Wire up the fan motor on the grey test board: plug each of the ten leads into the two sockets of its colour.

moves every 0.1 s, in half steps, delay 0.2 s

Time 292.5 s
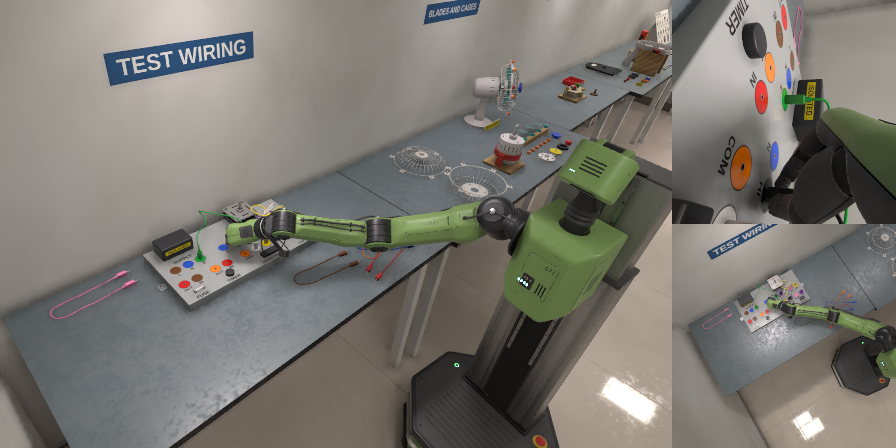C538 R438729521467566567408494461000t515537624i516557625m507545563r490543555e546707511

R504522501
R504524501t507525490
hold
hold
R502512500500500498500t507518493i504479491
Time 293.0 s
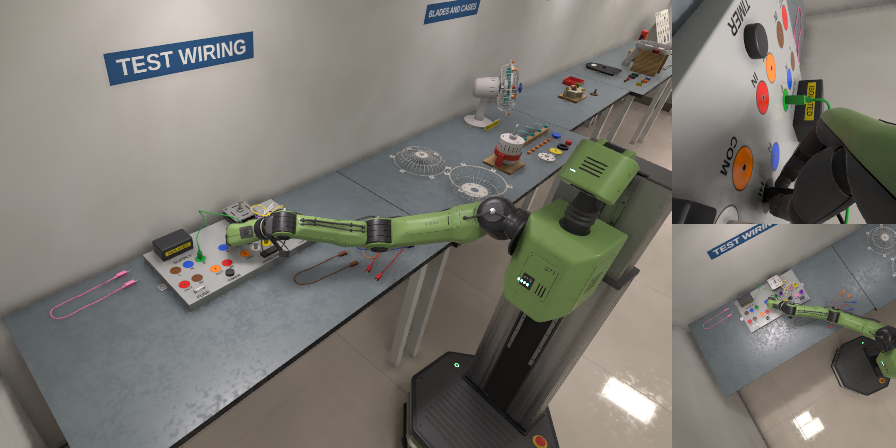C538 R438729521467566567408494460000t514537624i516558626m507545563r490543555e547707511

R500504500500500500500t502506498i501492498
R500502500t500499500i500501500
R500502500t500498500i500502500
R500500500t500497500i500503500
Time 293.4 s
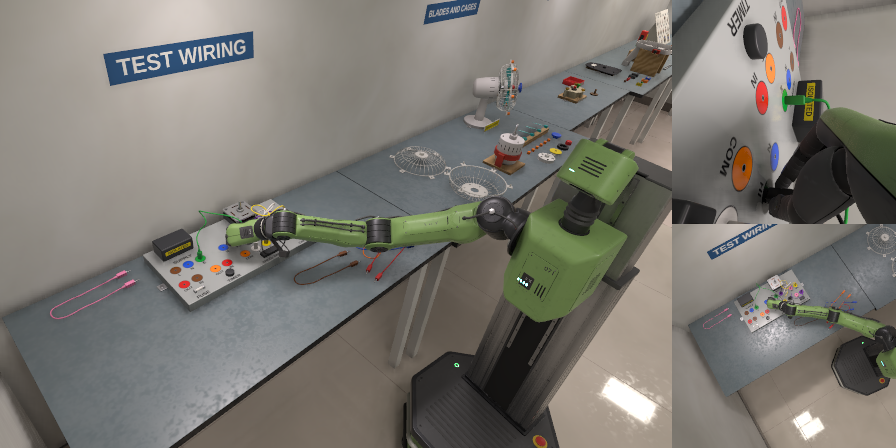C538 R438729521466566567408493460001t514536624i516558626m507545563r490543555e547708512

R500496498t500497500i500504500
R508480483t501492500i500508500m500499505r500498504
R516462467m500499504r500497506
R520436460499500504500i499504499m499499508r500498507
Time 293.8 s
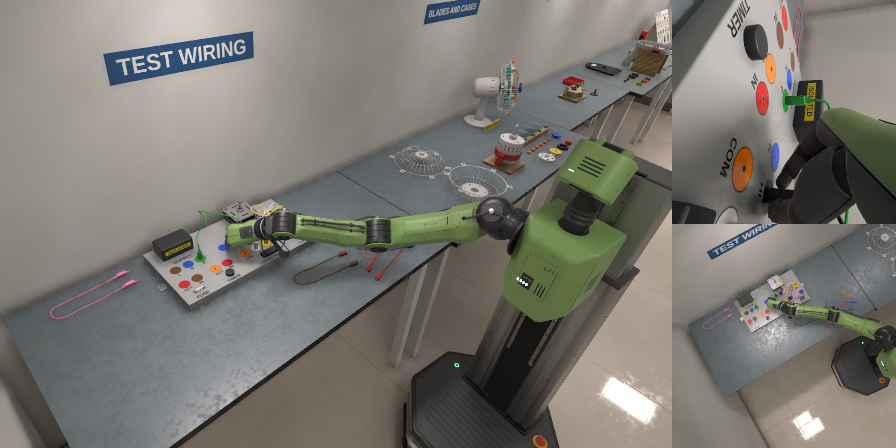C538 R438729520467566567408494461006t513533624i516562626m507545563r490543556e547708511

R518418461499500506500t501498500m499500504r500499506
R511432474499500506500m500500506r500500504
R505458489499500504500m500499503r500500503
R501476496500500502500m500500503
